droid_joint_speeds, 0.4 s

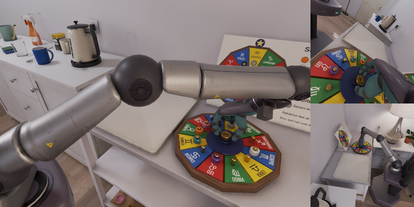R joints 32 62 -6 34 33 108 -129, 582 -256 61, 1 0 -100, -11 99 0, 37, tips 16 21 125, 24 73 126, 6 72 125, -10 40 66, -22 39 59. Torso joints 470. Base. Camera 133 -420 462, 56 62 -55, 73 -69 -3

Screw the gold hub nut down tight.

[0.00, 0.00, 0.00, 0.00, 0.00, 0.00, 0.00, 0.67, -0.002, 0.010, 0.000, 0.000, -0.013, 0.000, 0.000, -0.009, 0.000, 0.000, 0.000, 0.000, 0.000, 0.000, 0.000, 0.000, 0.000, 0.000, 0.000]
